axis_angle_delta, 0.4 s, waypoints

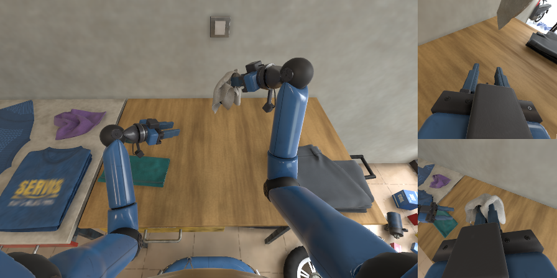R 656 -91 1156, 66 54 -53, 64 -77 0, 8. L 597 141 975, 54 -71 -45, -80 -60 0, 38. Base. Head 0 52. Camera 106 0 1532, 62 0 -78, 0 -100 0

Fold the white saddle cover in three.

right position: 0.0 0.0 0.0; rotation: 0.19 0.41 -0.89 0.7; gripper: 0.6
left position: 0.5 -3.9 2.6; rotation: -0.79 -0.60 0.06 7.6; gripper: 4.1
base: 0.0 -0.1 0.0
head: -0.1 0.0
